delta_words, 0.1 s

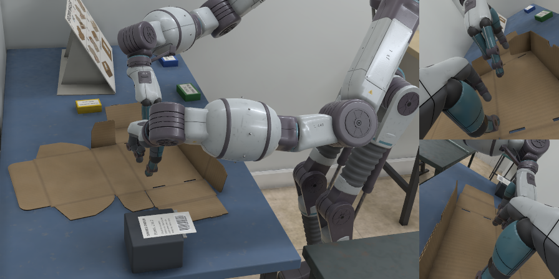R -113 788 1462, 5 100 -6, 17 -7 -98, 86, tips 22 -14 151, 21 129 153, 8 54 93. L -121 814 1323, -9 98 18, 55 20 -81, 19, tips 22 -29 152, 23 -82 153, 8 -54 91. Base. Camera 877, 3 49 87, 100 -6 0

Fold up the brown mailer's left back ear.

R left 2 down 26 tipaway 1 cw 1 tipleft 1t500500501i500500500m500500500 L left 3 down 1 near 31 tipaway 3 cw 1 tipleft 1 open 12t500506500i498489501m500499502 B500500500
